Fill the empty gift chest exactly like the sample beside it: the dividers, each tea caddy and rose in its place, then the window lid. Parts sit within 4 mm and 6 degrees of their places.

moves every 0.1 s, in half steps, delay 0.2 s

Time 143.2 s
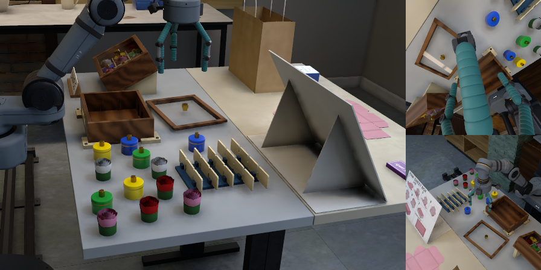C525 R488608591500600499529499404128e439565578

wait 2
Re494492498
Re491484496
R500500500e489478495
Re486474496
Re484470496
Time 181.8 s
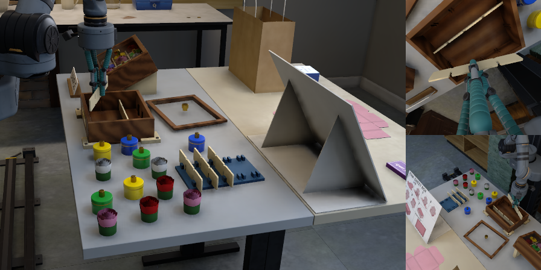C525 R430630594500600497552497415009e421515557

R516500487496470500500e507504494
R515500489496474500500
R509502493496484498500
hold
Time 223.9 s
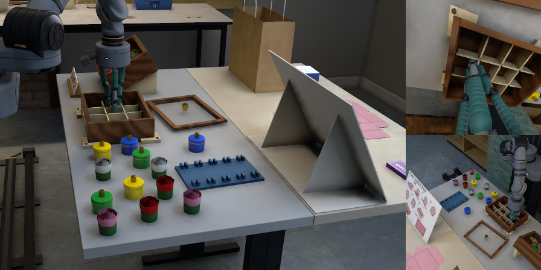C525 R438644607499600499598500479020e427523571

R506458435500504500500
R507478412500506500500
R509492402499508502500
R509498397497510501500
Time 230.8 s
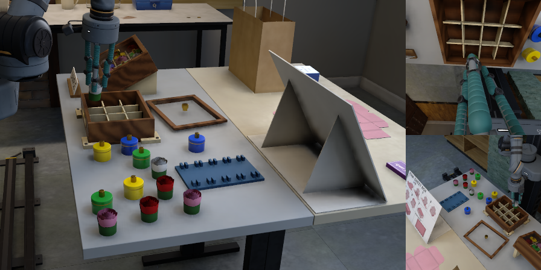C525 R427624598487599506588514455038e422514552

R494500524
R498500506502500501500
hold
R503498499502500501500
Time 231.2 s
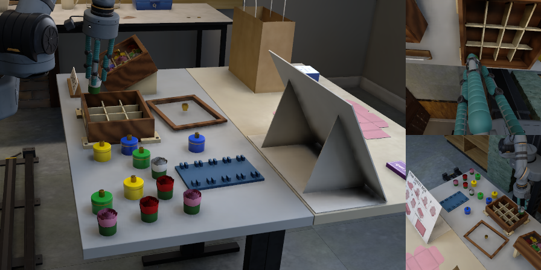C525 R425624607486599506588516455038e422516557

hold
R500500500
hold
hold
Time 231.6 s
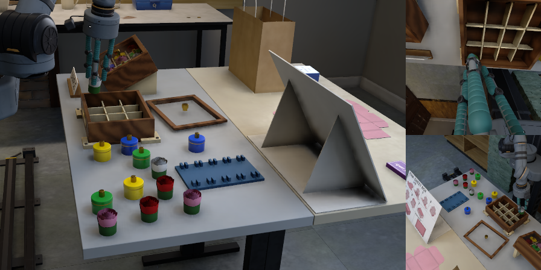C525 R425624607485599507588517455038e423516556

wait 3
R498514499
R498528499
R500538500
R500542500
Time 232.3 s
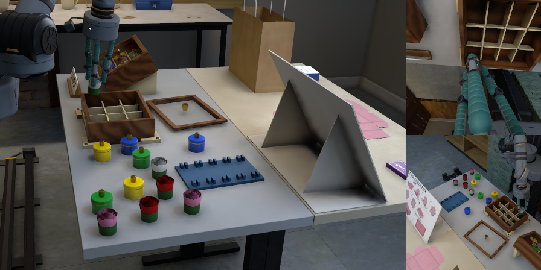C525 R424627607485599507588516455038e423517558

R500542500498500499500
R500540500
R500536500
R498532499e498524506
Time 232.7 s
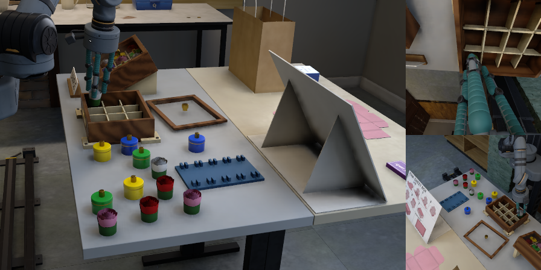C525 R424636607485599506588516455038e424522562

R497528501
R498524499
hold
R500504500
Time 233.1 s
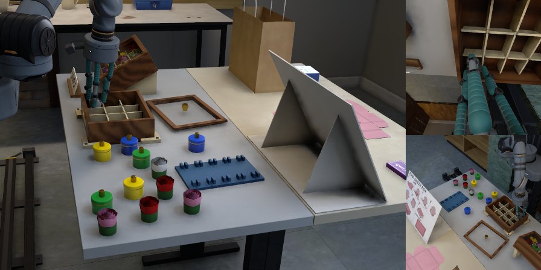C525 R424642607485599506588516455038e424527564

hold
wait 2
R500500500500500500506
hold
hold
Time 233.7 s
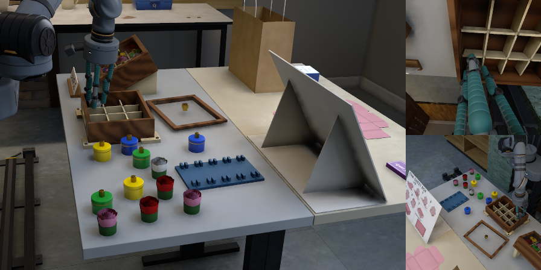C525 R424642607486599506588516455037e424527564

hold
hold
hold
R500490500
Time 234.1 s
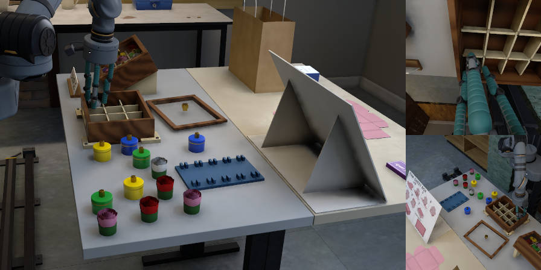C525 R424642607486599507588516455044e424527564

R500480500
R500470500
R502468496500500500507
R511472479
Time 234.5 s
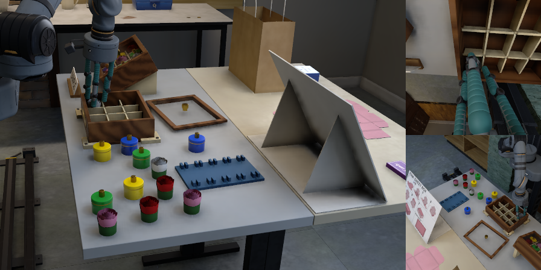C525 R424639607486599507588516455044e424524562

R525480456
R540488432498500499500
R548494416497500497500
R551498411497500497500
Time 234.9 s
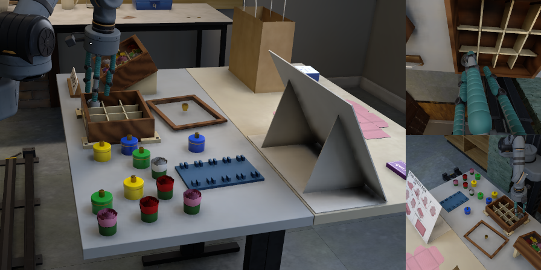C525 R428634601486599507588516455051e425520554

R552500409497500497500
R552500407497500497500
R552500407498500495500
R550500408497500497500
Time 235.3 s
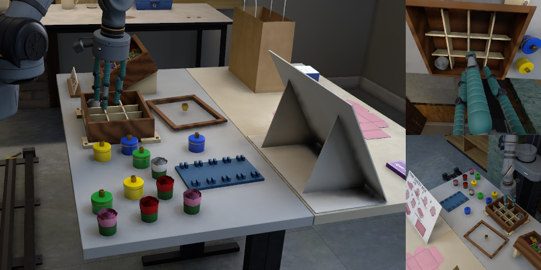C525 R439633581488599505588513455051e429516541

R552498409495500496500
R552500409495500496500
R552500407497500497500
R552500407498500495500e510500439
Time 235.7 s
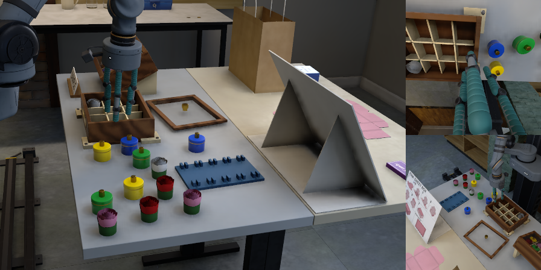C525 R450633560491600504589510455051e433514528

R554498408496500494500
R552498409
R552500409497500497500
R553500410498500495500
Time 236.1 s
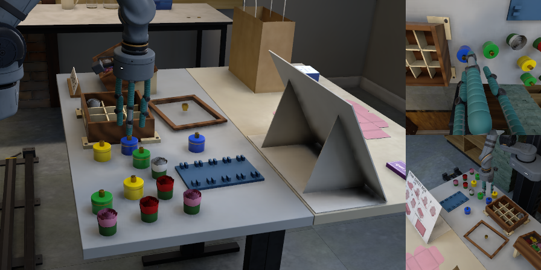C525 R461633539494600503589507455051e436514515

R552500407496500494500
R551502406496500494500
R552506409
R550512413497502497500
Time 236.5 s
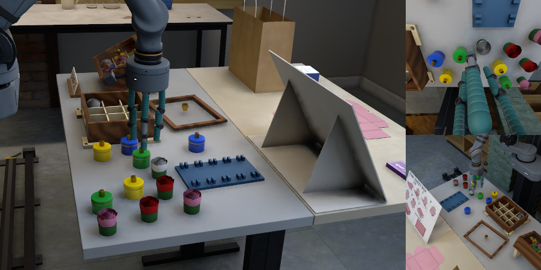C525 R472633519496600501589504455051e440515503

R544520421496500494500
R534522440
R523520462
R511512483
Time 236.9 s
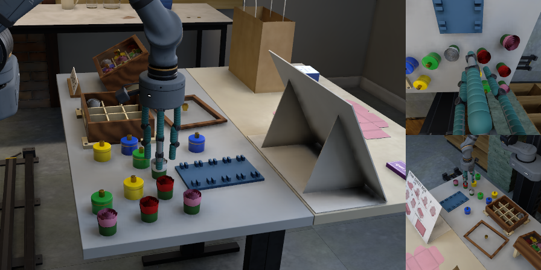C525 R482636501499600500589501455051e445519494

R504504495
hold
hold
R499502502
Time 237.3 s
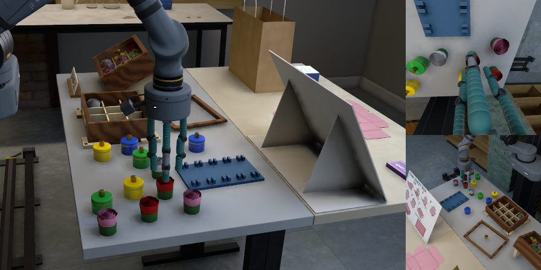C525 R485638497500600500589500455051e446520493

R498506504
R497514503
R497522501e503514499
R500526500
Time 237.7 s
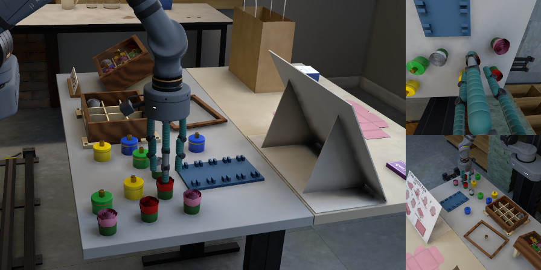C525 R484639498500600500589500455051e447521494

R501524498
R500514500
R500504500
hold
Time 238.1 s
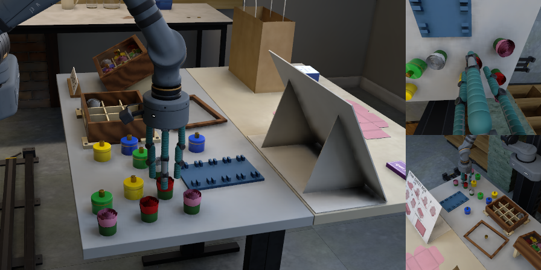C525 R484644498500600500589500455051e448524493

R500500500498502499486
hold
R499500502500500500500
R500500500
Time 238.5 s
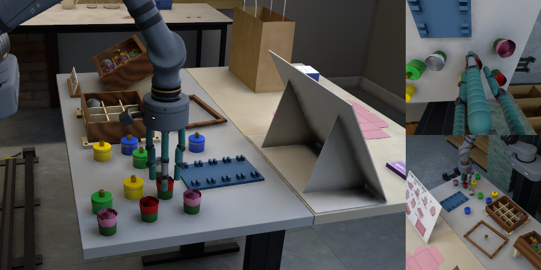C525 R484644498500600499589499454049e448524494

hold
hold
R500500500500500500497
hold
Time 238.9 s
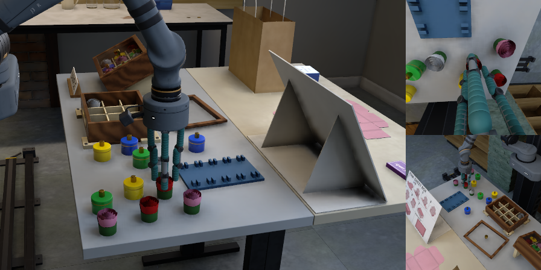C525 R484644498500600499589500454038e448524494

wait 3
R500482500
R500460500
R500438500
R498426504
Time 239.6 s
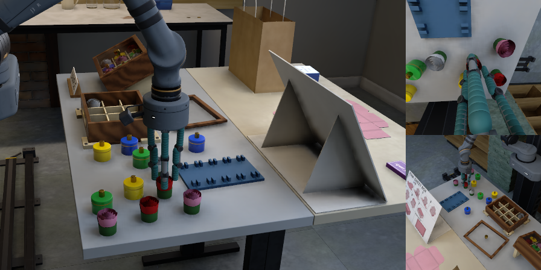C525 R484642498500600499589500454038e446522493

R493430521500498500500
R487444542
R479466569502494501500
R473484590503488499500
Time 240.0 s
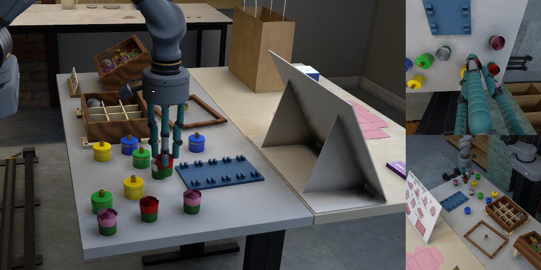C525 R483627500501600499589499455038e439513495

R469494598503486497500
R469498598503488497500
R467500599504488500500
R467502599504486500500e488500545
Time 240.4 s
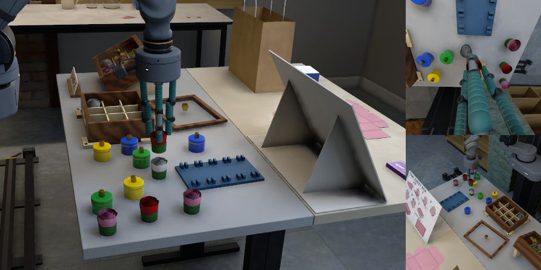C525 R477623520503600501593498462038e434510505

R469502598503486497500e484506543
R468500597505488498500e488504545
R467500599505488498500
R469500598505486498500
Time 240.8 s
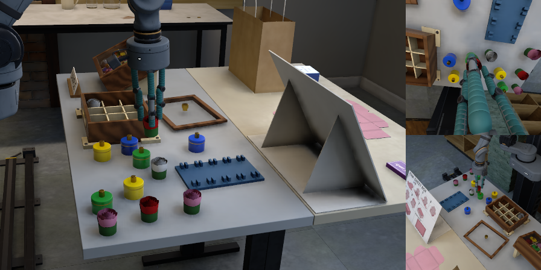C525 R471624542504600503596497472038e432510516

R469500598504486500500
R469500600503488499500
R467500599503488497500
R467502599505486498500
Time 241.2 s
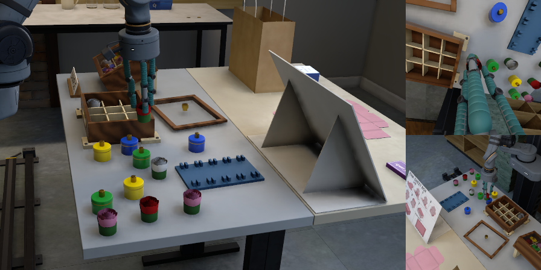C525 R464624563505600506598496481038e430511528

R468500595505486498500
R469500598505486498500
R469500600503486497500
R468500597503488497500
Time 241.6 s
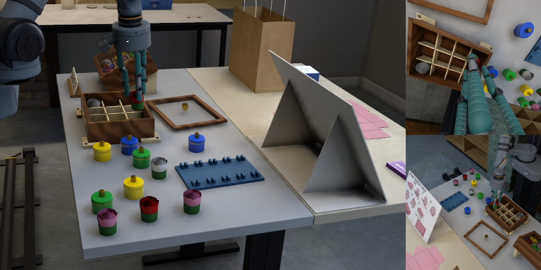C525 R457624585506599509599495491038e429514541

R469500593505488498500
R472500586505488498500e491522548
R479500565503492497500
R486500544503494499500
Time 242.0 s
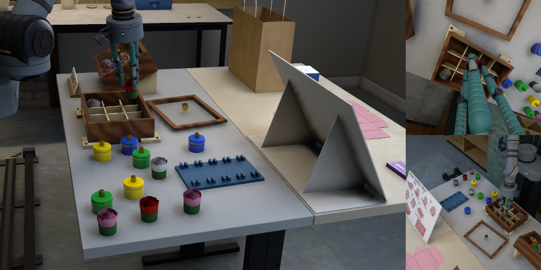C525 R450624606507599512600493501038e427518554

R494500524503496499500
hold
hold
hold
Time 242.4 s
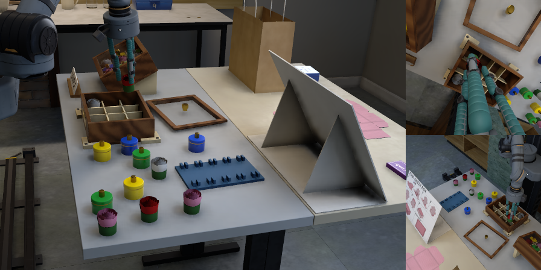C525 R448624615508599513600492505038e426519558

R500502500
R501506498
R501516498
R500526500
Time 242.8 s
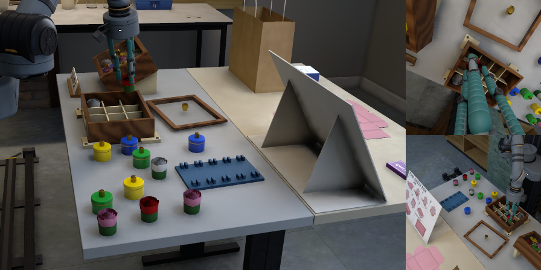C525 R448624615508599514600492505038e426519558

R500534500
R501538498
R501540498
R501540498
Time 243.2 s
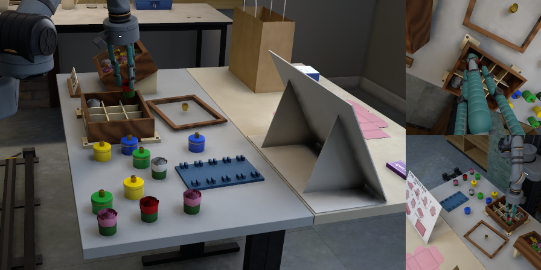C525 R448630615508599514600492505038e427523560

R502536501
R501530503
R501526503
R501522503
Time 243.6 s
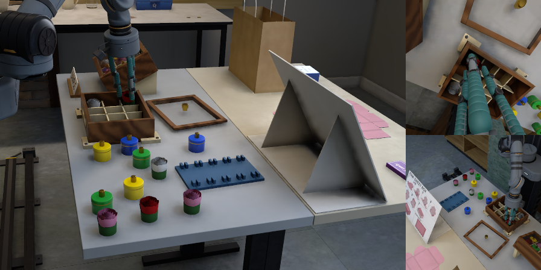C525 R448639615508599514600492505038e428527563

hold
R499504502
hold
hold
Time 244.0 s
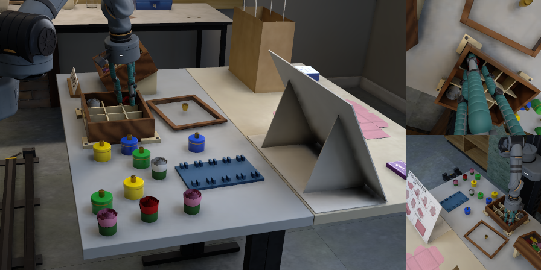C525 R448642615508599514600492505038e429529565

hold
R500502500
R500500500500500500506
hold
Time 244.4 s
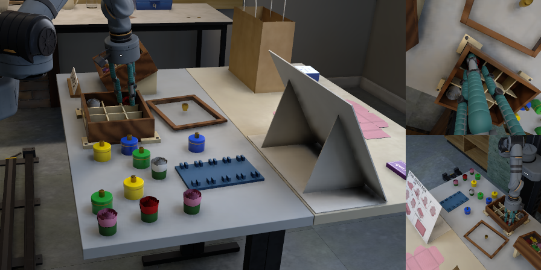C525 R448642615508599514600492505038e429529565

hold
hold
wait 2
R500490500
R500478500
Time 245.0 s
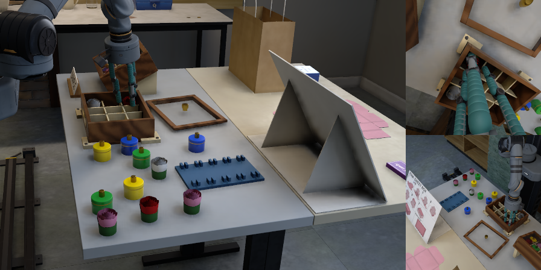C525 R448642615507599514600492505044e429529565

R500470500
R502468496500500500507
R509472478
R517480455
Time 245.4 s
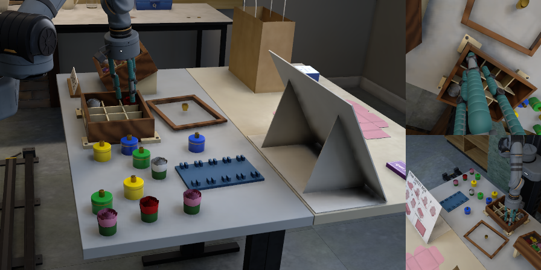C525 R448637615508599514600492505044e428525562

R523488430497500501500
R528494412495500502500
R532498405495500502500
R534500404495500502500
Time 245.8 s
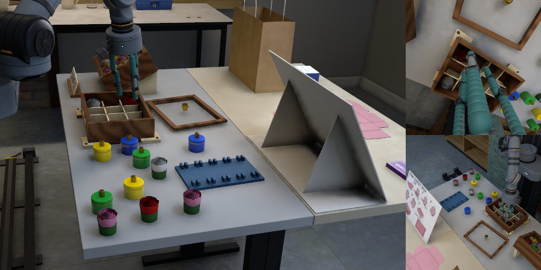C525 R452633603507599513600492505051e430520552

R533498401495500502500e516492437
R533498401495500502500
R533498401495500502500
R535500402494502504500
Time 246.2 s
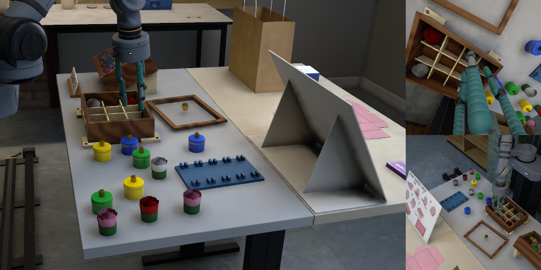C525 R459633581506599510600494505051e432517538

R535502402494502504500
R533500401493500501500
R531498402493500501500
R531500402495500502500
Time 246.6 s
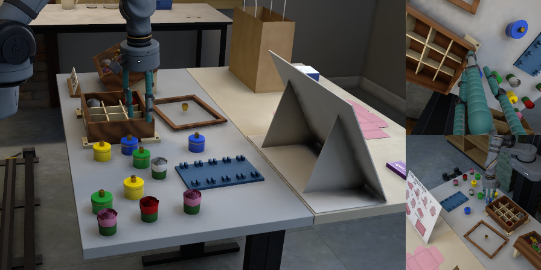C525 R467633559503600506600497505051e436515526

R535502402495500502500
R535504402495500502500
R531512407495500502500
R527520416493500501500
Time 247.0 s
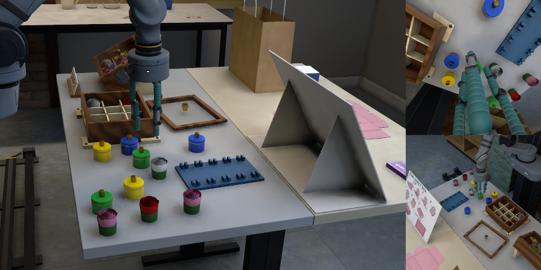C525 R473633538501600503600499505051e440515514

R522524438
R515522461
R507512479
hold
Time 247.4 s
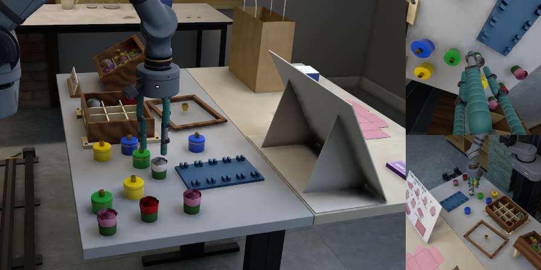C525 R479637521500600500600500506051e444518508

hold
hold
hold
hold
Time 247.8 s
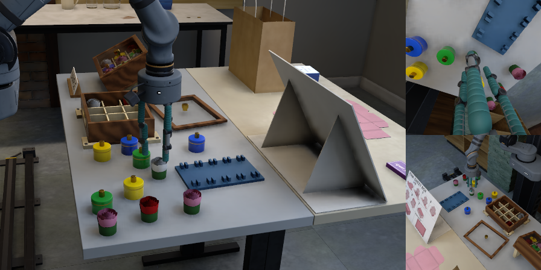C525 R479638520500600500600500506051e445518507

R499502502
R501506503
R501516503
R500524500e508520501
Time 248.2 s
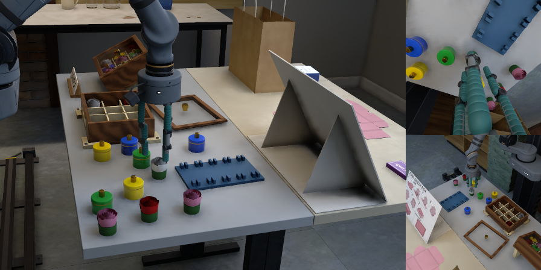C525 R479639520500600500600500506051e445519508

R500526500
R501524498
R500514500
hold
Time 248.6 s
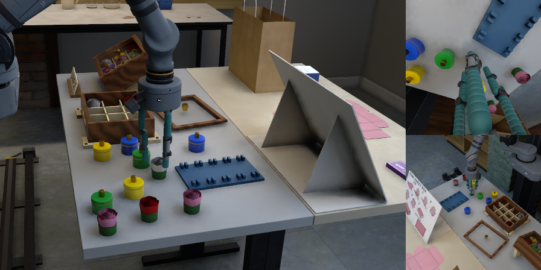C525 R479644520500600500600500506051e447522508

hold
R500500500500502500485
hold
hold
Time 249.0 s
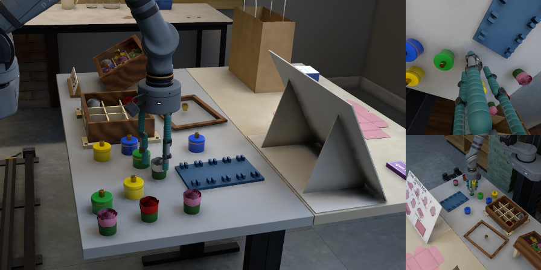C525 R479644520500600500600500505049e447523508

hold
hold
hold
R500484500
R500462500
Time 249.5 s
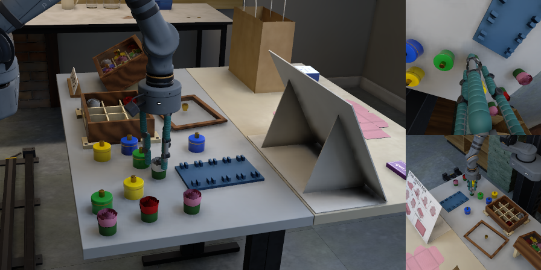C525 R479645520500600500600500505038e447523508

R500440500
R498426504
R495430517499498502500
R490444535
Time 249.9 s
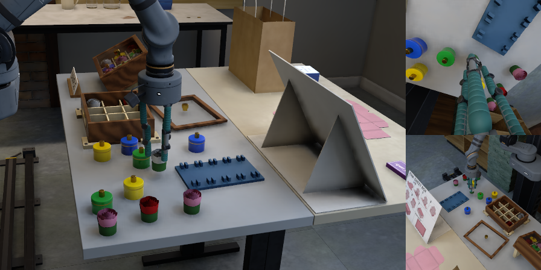C525 R479635520501600500600500505038e442516507

R482466564499494502500
R473482584500490500500
R469492593500490500500
R468498595500490500500
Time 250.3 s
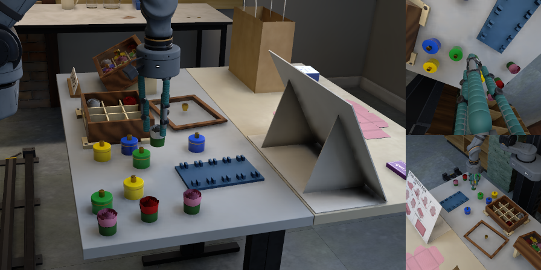C525 R476624530500600499600500508038e437511512

R470502596500490500500
R470502596499490502500
R468500595501488503500e494512554
R468502595502488501500e494514556
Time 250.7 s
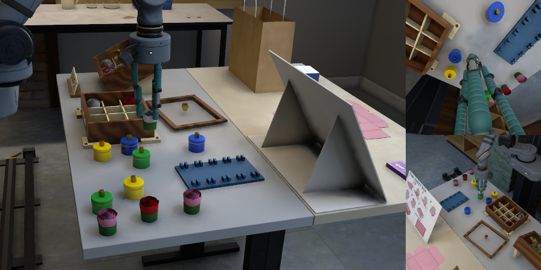C525 R470624551501600499599500516038e436511526

R469500593502490501500e494512556
R469500593502490501500e495514559
R471502590500490500500
R474502582500490500500
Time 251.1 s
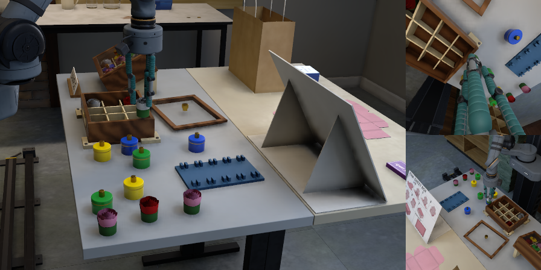C525 R463624572500600499597501524038e434514539

R481500566502492501500
R487500542502496501500
R493500521503498499500
hold
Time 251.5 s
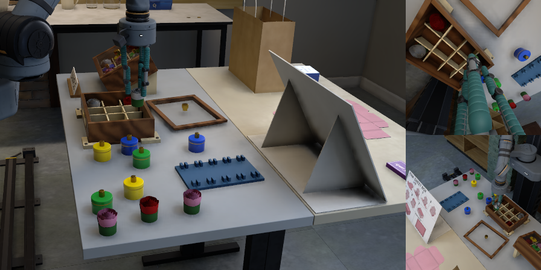C525 R458624589500600498595501530038e433517549

hold
hold
R498502499
R496506498
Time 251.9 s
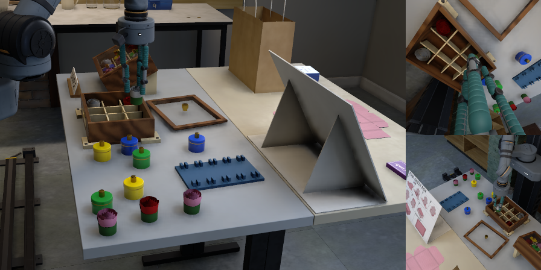C525 R458624590500600499595500531038e433517549

R499514497
R501524498
R500532500
R500536500
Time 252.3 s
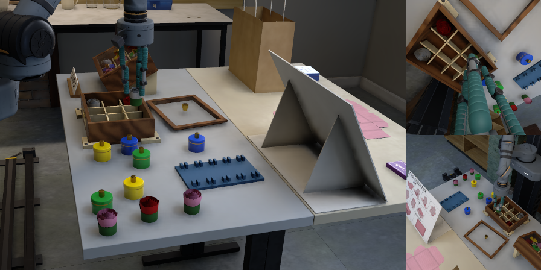C525 R457626590500600499595500531038e434518550

R500538500
R500538500
R500538500
R501536498
